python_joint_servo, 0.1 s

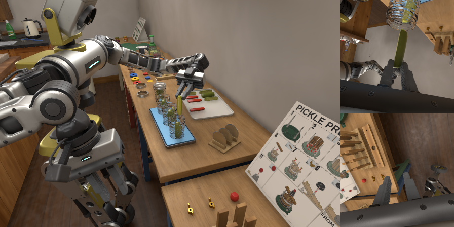R joints 102 105 -84 128 -88 90 95, 316 -421 1062, 29 0 -96, -91 -31 -28, 28. L joints 53 36 -46 91 -56 81 113, 414 48 1053, -34 -87 -37, 93 -36 -1, 17. Torso joints 437. Base. Camera 478 -705 1413, -12 86 -50, 99 12 -3
right.servo_j([1.785, 1.825, -1.473, 2.228, -1.543, 1.575, 1.657])
right.gripper.move(0.028)
left.servo_j([0.926, 0.637, -0.810, 1.592, -0.981, 1.417, 1.979])
left.gripper.move(0.017)
torso.move(0.437)
base.move(0.000, 0.000, 0.000)

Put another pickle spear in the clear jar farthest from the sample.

left.servo_j([0.916, 0.636, -0.813, 1.587, -0.985, 1.414, 1.965])
left.gripper.move(0.015)
